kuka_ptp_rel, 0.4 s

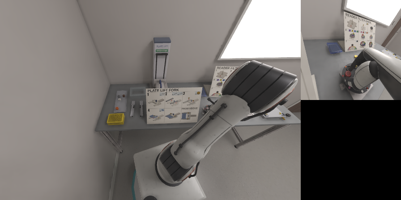R joints 72 22 125 114 24 -119, 344 -511 60, 34 3 -94, 37 -92 10, 13, tips 22 41 176, 22 88 177, 10 63 91, -14 61 80, -32 59 73. Torso joints 503. Base. Camera 14 130 767, 62 -20 -76, -31 -95 0

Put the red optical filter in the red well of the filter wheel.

GRIP(21.6)
SET_thumb({thumb_x -0.1, thumb_y -0.2, thumb_z 0.0})
SET_index({index_x 0.2, index_y 3.7, index_z -0.3})
SET_middle({middle_x -0.6, middle_y -3.0, middle_z 11.3})
SET_ring({ring_x 0.1, ring_y -2.4, ring_z 9.0})
SET_little({little_x 0.7, little_y -1.3, little_z 5.0})
